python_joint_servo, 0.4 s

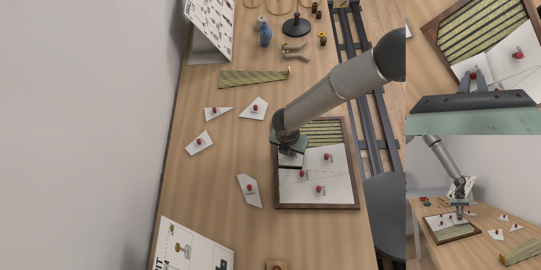R joints -33 48 -30 111 21 35 108, 493 34 43, -9 -19 -98, -90 43 0, 14. Torso joints 530. Base. Camera 552 694 1062, 19 -58 -80, -98 -8 -17
arm.servo_j([-0.576, 0.842, -0.522, 1.932, 0.371, 0.605, 1.877])
arm.gripper.move(0.014)
torso.move(0.530)
base.move(0.000, 0.000, 0.000)

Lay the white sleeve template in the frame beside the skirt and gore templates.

arm.servo_j([-0.574, 0.845, -0.519, 1.933, 0.373, 0.600, 1.874])
arm.gripper.move(0.000)
